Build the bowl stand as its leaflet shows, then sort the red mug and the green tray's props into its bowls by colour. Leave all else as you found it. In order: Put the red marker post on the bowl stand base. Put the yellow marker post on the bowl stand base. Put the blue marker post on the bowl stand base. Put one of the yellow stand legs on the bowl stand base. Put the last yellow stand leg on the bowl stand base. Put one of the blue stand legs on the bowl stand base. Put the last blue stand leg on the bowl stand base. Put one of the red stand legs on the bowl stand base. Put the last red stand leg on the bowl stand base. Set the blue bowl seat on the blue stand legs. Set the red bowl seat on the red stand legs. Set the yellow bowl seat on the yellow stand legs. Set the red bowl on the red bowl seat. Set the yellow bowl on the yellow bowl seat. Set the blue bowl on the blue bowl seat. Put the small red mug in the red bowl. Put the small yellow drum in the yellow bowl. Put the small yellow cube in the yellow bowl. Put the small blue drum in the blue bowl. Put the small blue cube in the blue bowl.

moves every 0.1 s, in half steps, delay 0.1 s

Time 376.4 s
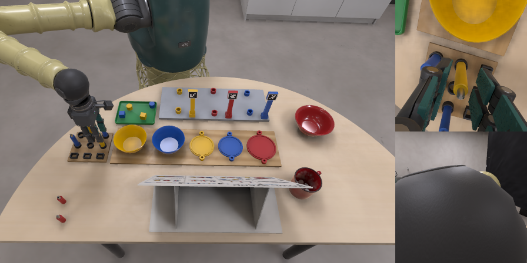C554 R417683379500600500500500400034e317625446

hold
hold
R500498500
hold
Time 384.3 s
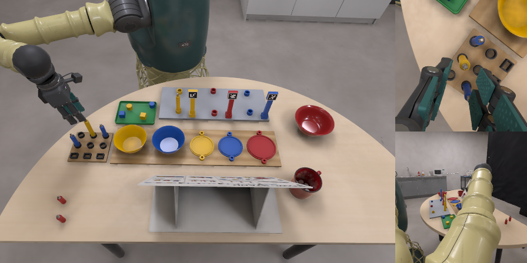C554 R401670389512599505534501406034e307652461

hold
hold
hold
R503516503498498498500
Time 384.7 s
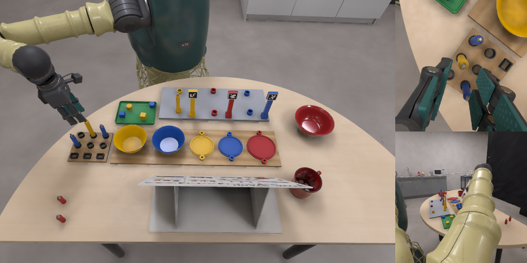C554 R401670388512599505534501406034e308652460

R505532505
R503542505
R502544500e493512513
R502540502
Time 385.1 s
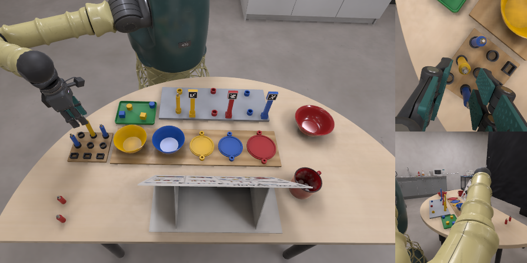C554 R402677389513599505535500406034e307656462

R500532502
R500520500
R502510500
hold
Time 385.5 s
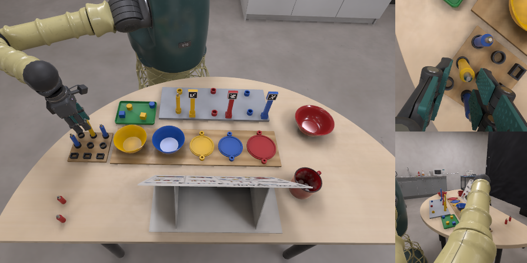C554 R402684389513599505535500406034e306657464

hold
R500500500500500500466
hold
hold
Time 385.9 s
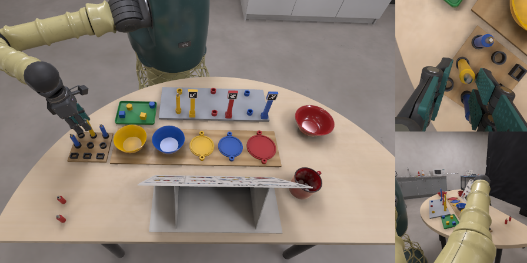C554 R402684389513599505535500406018e306657464

hold
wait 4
R503496503
hold
hold
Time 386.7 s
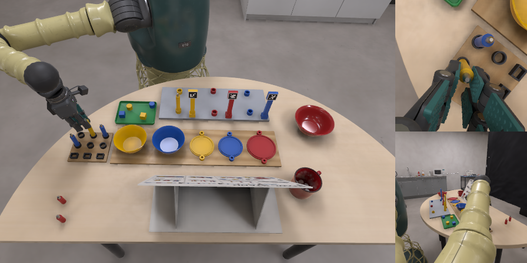C554 R402684389513599505535500406014e306657464

hold
R500478500
R505460505500498500500
R528456533500486500500
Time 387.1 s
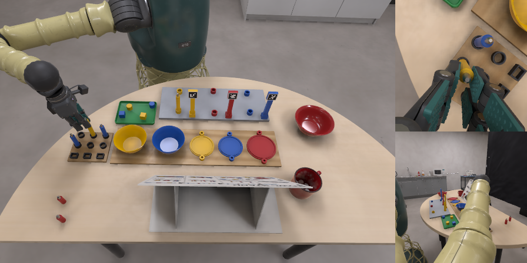C554 R402681389513599505535500406014e307656463

R550466562500474500500
R566474575500468500500
R571482579502466500500
R577488578502464500500
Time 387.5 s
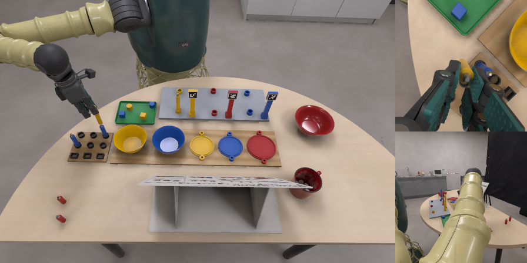C554 R413674402512599506552499415014e308650459

R580492574502464498500
R583494571502462498500
R584494567502462498500
R587494564502464498500
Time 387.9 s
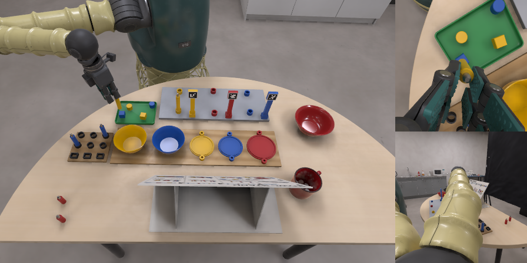C554 R430673418508599510573500432014e313634450

R589494562500464498500
R592496559500462498500
R593498555502464498500
R596498547502464498500
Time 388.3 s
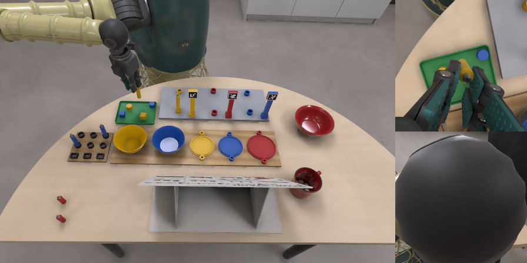C554 R449672431505599512589501454014e328610437

R599500544500464498500e605406430
R601502544501464496500e613420432
R601504542503464497500e623426434
R597508535502466498500e626438439
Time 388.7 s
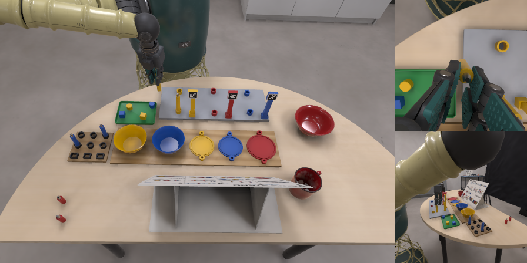C554 R469672441501599513598501480014e354590422

R588512527500470498500e616458447
R562518517500480498500
R533522509500488498500
R513516505
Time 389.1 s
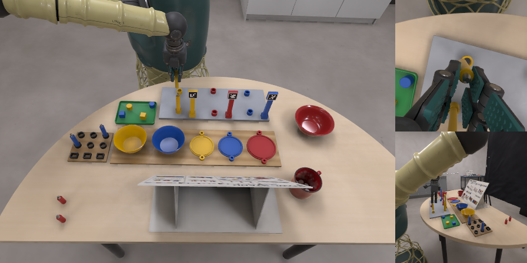C554 R485675446498599514600502499014e373583414

R504506501
hold
hold
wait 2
R500502500
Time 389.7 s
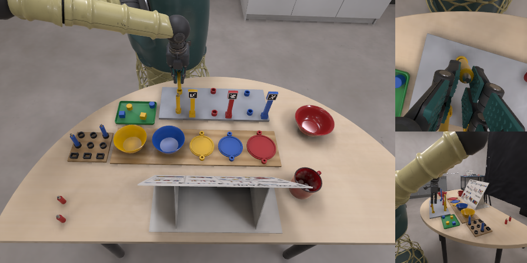C554 R486677446499599514600501500014e374584413

R498504498502500498500
R498506498
R500508500
R502510500
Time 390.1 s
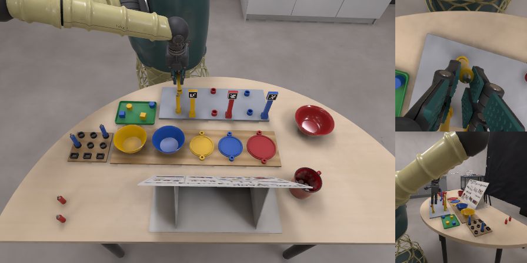C554 R486678446500599515600500500014e373585413

R502512500
R500512500
R500512500
R500510502
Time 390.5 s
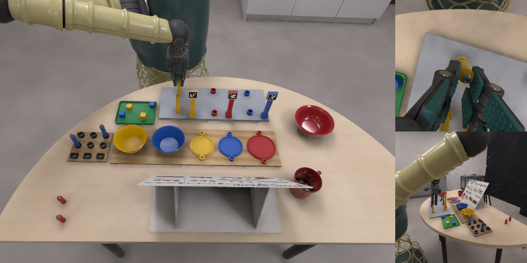C554 R486681446500599515600500500014e374586412

R500510502
R500510500
R500508500
hold
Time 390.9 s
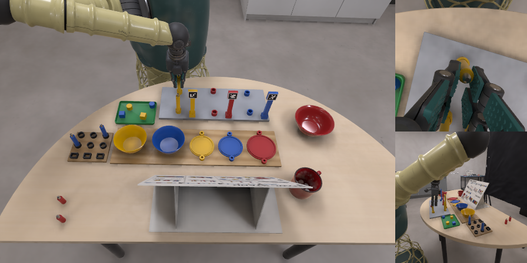C554 R486683446500599515600500500014e375586411

hold
R502500500500500500519
hold
hold
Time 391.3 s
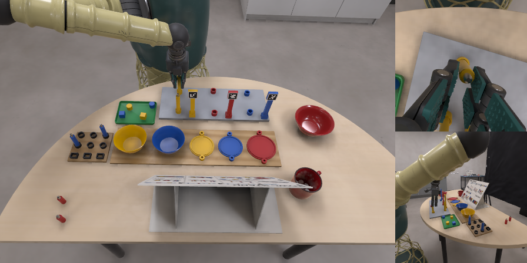C554 R486683446500599515600500500034e375586411

hold
hold
hold
R498472500
R495444497500502500500e475488521
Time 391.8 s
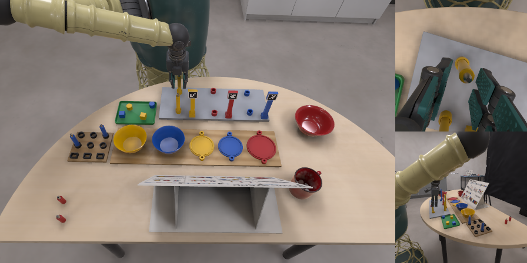C554 R486681446500599515600500500034e374585412

R479424485498508502500e450492534
R462420469498514502500
R443434453498522502500
R429452442496526501500
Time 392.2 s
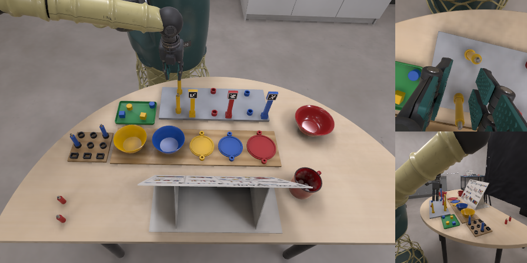C554 R478665439501599513599500490034e359586422

R420474436496530501500
R414488433495532503500e406562545
R412500432495532505500e415568541
R414508433495530505500e424568541
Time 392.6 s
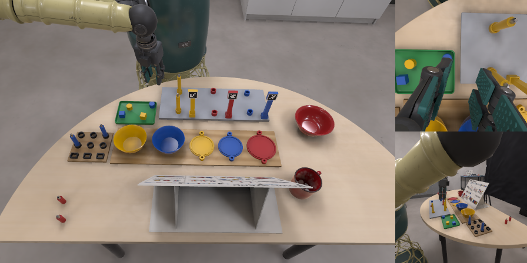C554 R460662425503599509595500468034e338599432

R414514433493530505500e432570541
R416518433493532505500
R416524433495532505500
R416528433495530505500
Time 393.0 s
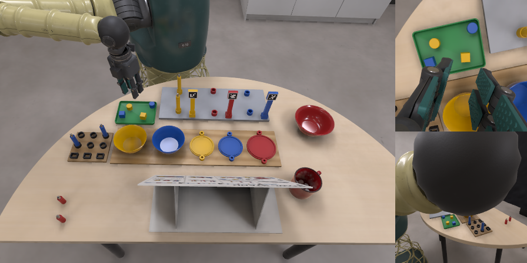C554 R442665410503600505585500447034e324615441

R416532433495530505500
R418536435494530507500
R425538441496528507500
R434540447497526505500
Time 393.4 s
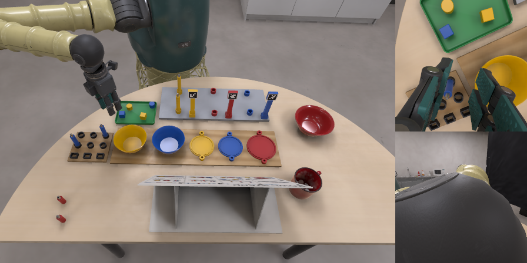C554 R425672396501600502571501430034e316629448

R451536461497518503500
R468530477497510503500
R486516489497506503500
hold
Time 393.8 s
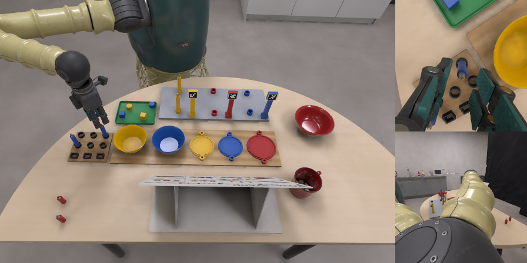C554 R417678390500600501564501423034e313635450

hold
hold
R504518501
R506538501
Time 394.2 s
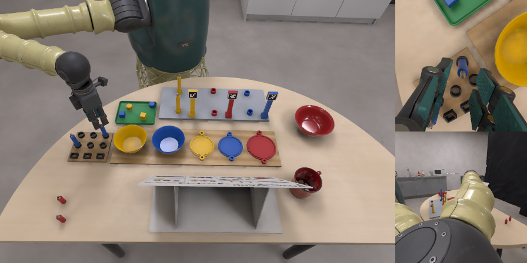C554 R417680390500600500564501423034e313635450

R506544501
R504540501
R502528500
R500516500
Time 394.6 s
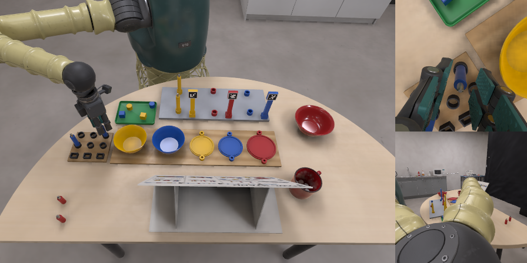C554 R418688390499600500564501423034e313637450

hold
hold
R502498502500498500466
hold
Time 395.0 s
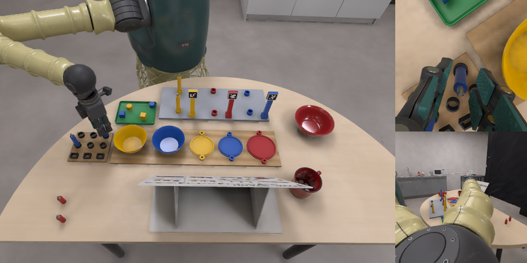C554 R418689390499600500565501424033e313637450

R500500500
R500500500
hold
hold
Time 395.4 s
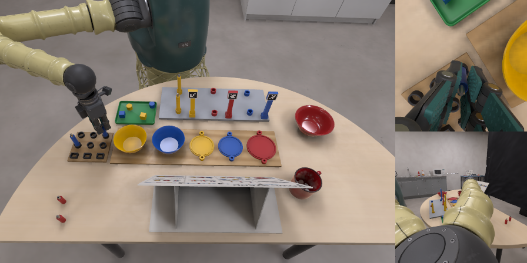C554 R418689390500600500565501424011e313637450

hold
hold
R500480500
R505460505
R527450528
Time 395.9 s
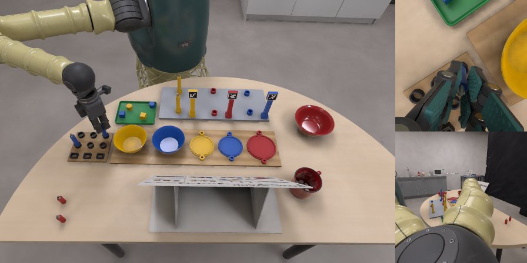C554 R418685391500600500565500424011e313636450

R552454552
R570464566e524450472
R577474570500500500500e529444467
R581484569e539434461
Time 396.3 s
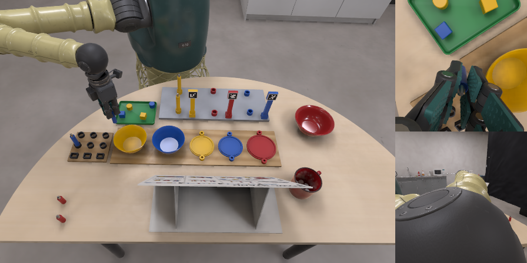C554 R431677404499600499565500424011e318626445

R584486567
R586488567
R589490564
R591492561
